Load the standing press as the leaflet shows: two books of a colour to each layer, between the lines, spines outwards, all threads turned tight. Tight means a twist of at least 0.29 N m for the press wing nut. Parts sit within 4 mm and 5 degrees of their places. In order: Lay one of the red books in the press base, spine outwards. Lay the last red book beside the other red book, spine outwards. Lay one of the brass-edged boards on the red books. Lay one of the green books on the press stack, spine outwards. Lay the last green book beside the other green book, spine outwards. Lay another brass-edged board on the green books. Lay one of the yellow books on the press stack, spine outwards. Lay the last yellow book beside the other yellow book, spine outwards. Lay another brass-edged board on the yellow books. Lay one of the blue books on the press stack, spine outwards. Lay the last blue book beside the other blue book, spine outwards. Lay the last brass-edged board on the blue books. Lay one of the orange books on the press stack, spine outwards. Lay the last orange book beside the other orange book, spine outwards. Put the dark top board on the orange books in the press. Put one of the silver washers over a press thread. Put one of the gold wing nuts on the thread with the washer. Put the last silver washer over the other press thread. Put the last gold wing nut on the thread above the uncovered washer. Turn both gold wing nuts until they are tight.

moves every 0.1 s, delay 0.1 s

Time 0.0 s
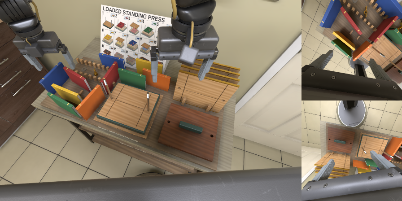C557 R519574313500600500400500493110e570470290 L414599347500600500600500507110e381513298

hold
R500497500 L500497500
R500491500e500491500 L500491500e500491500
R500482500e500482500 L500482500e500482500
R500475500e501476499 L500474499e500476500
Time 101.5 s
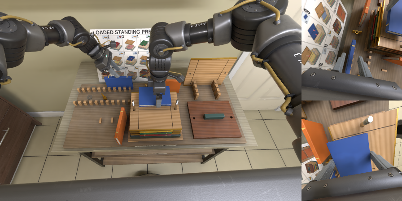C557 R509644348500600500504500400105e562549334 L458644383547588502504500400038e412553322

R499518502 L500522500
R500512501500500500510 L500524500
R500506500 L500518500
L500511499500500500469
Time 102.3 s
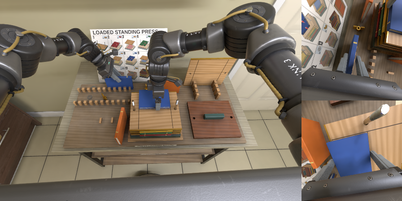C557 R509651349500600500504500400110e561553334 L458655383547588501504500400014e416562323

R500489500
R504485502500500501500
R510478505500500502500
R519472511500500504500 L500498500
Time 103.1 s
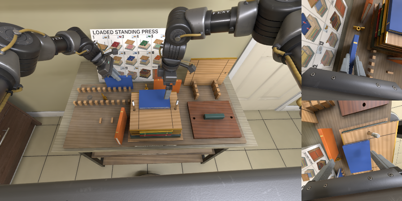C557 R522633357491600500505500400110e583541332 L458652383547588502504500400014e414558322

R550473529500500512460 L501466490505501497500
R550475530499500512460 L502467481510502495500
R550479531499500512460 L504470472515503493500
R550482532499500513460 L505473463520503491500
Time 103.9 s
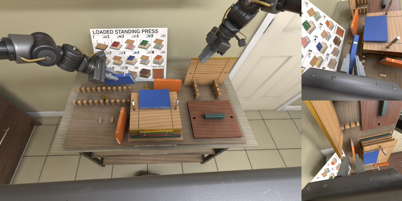C557 R563617383458591498504500400019e607539325 L462629361563569535502543410014e372551300

R534506524500500504500e476507511 L516479455525503487500
R523507517 L522480457525502487500
R513506509501500500500 L530480458526501488500
R506504504 L536483460526500489500
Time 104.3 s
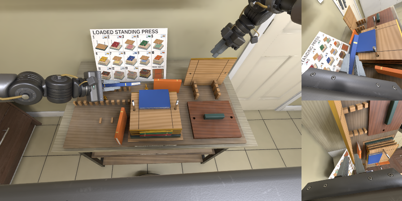C557 R576619392453588497505499400019e599542328 L470620343574542553509572431014e363568288

L541485461525499489500
L544491464523499492500e531574494
L547497465520499495500e542574495
L549503466517498499500e551574491
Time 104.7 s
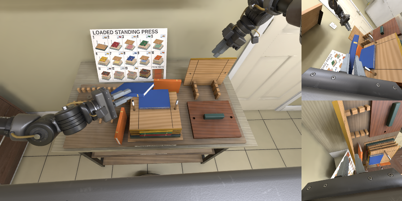C557 R577620392454589498504500400019e599543329 L483615330576516563518588455014e369589285

L547511468515496503500e556573483
L540521471514492506500e558570471
R500500499 L531530473513488508500
L521537475512484510500
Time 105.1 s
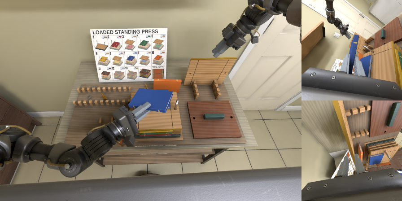C557 R577620392454589498504500400019e598543329 L503621316570504571516596479014e396624274

L513542478511482511500
L508541481510482511500e544537437
L505535485508485509500e535527438
L503526490505489506500e523516452
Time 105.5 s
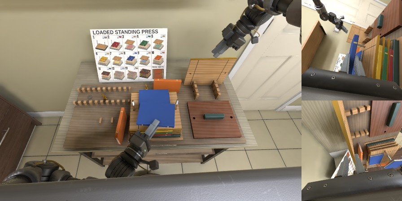C557 R577620392454589498504500400019e599543329 L508635309553502585506600494014e411638256

L501516494503494503500
L501508497
L500503499501500501500
hold
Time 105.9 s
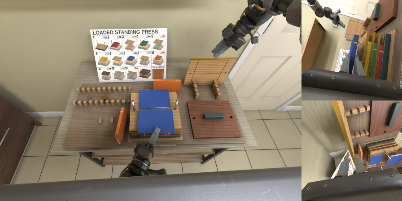C557 R577620392454589498504500400019e598543329 L509643306544500590500600499014e418642243

hold
L500499500
R500500500 L500500500
R500505500 L500503500
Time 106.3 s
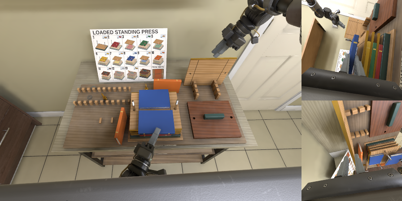C557 R577620392454589498504500400019e598543329 L509643306544500590500600500014e418642243

R500512500 L500506500
R500521499500500501500 L499512500500499500500
R500526499 L499515500
R501524499 L500514500
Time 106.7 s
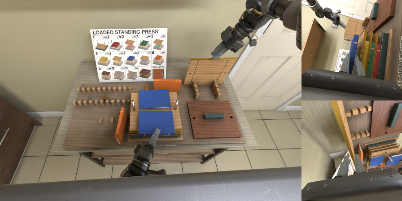C557 R577625392453588498504500400019e598546329 L509646306544500590500600500014e418642242

R500517500500501500481 L500510500499500499510
R500509500 L500506500
R499504500500500500500
R500500500 L500501499
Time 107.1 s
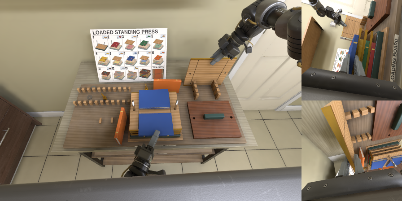C557 R577632392453588498503500400008e597552329 L509651306543501590501600499023e419643241

hold
hold
L500500499
L500500494
R500499500 L500499488501500500500
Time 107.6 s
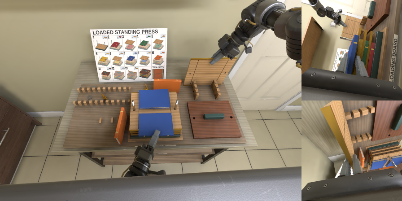C557 R577632392453588498504500400008e597552329 L509651305543501590501600499024e419643241

R500495499 L501498484
R500490499 L501495485501500500500
R500480500 L501490490
R500472499 L500487497
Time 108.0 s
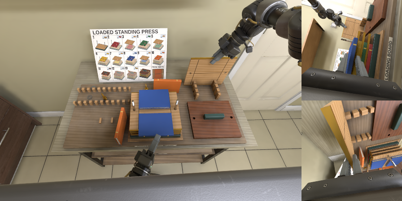C557 R577630392453588498504500400008e598549329 L509650299543500590500600500024e419643236

R500466495502500500500 L499490504e500499508
R500466490504500500500 L499495510
R500471485505501501500 L500499514
R500477483506502502500 L500500516
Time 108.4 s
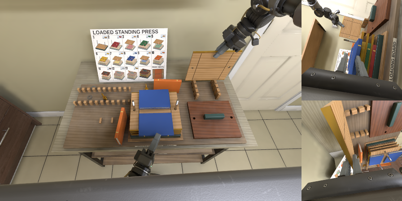C557 R577618390453589501503503400008e610540323 L509646302543500590500600500024e419643240

R500485485504503502500 L500500514
R499490489 L499500510
R499495493496500500500 L499500505
R499496497494498499500 L499500501
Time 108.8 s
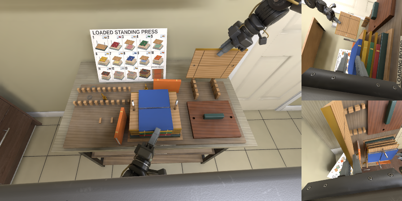C557 R577612384452587507500508400008e618538318 L509646307543500590500600500024e418642243

R499498499494497499500 L499500494
R500499499496497499500 L500500489
L500500490
hold
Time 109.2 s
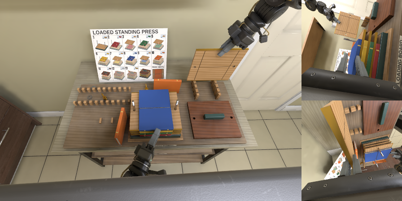C557 R577612383453588498504500400008e612537321 L509647304543500590500600500024e419643240

hold
hold
L500500500
hold
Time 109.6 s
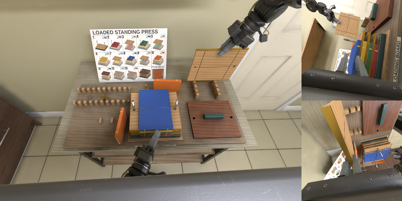C557 R577612384453588498504500400008e612537322 L509646304543500590500600500024e419643240

R500498499
L500499499
R500498499 L500499499
hold
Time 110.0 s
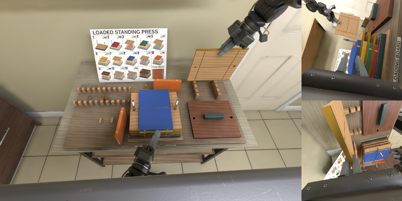C557 R577612384453588498504500400008e612537322 L509646304543500590500600500024e419643241

hold
R497500498501500500500 L497499498499501500500
R495501497503500500500 L493499497498502499500
R491502494507501500500 L484499495494505496500
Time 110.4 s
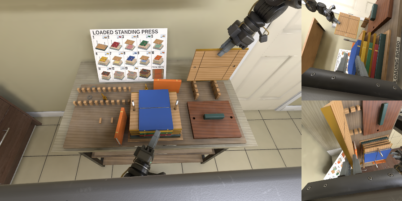C557 R576612383453588499504501400008e613537321 L508646303544501590500600499024e418643240

R486503492511501500500 L476499494491508494540
R481505489515501501500 L468498494486512493540e441478519
R478505487517500501500 L464497495483515492540e431466528
R476506486519500501500 L464495498481517493540
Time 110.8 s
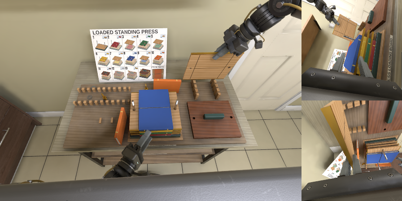C557 R569614379454587518503522402008e628542312 L496645301558512581509597480055e395634247

R475506486519500502500 L470493500480518494540
R475507483519500503500e521517479 L477491502479520496540
R475507481518500503500e517516483 L482489503479520498527
R474508478518499504500e515519483 L484488505479520500500
